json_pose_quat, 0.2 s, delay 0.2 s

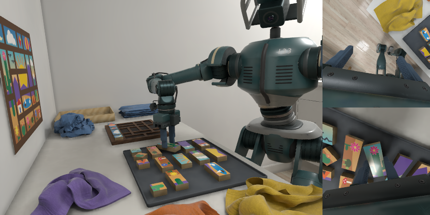R 395 -262 38, 0 0 -100, -100 -6 0, 36. L 394 282 295, 0 0 -100, 0 -100 0, 110. Base. Camera 1042 314 338, -72 -67 -18, -67 74 -6
{"right": {"position": [0.395, -0.262, 0.038], "rotation": [0.001, -0.729, 0.684, -0.002], "gripper": 0.036}, "left": {"position": [0.394, 0.282, 0.295], "rotation": [0.000, -1.000, 0.000, 0.000], "gripper": 0.110}, "base": [0.000, 0.000, 0.000]}

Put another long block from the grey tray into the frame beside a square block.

{"right": {"position": [0.392, -0.288, 0.076], "rotation": [0.001, -0.788, 0.616, -0.002], "gripper": 0.031}, "left": {"position": [0.393, 0.282, 0.295]}}
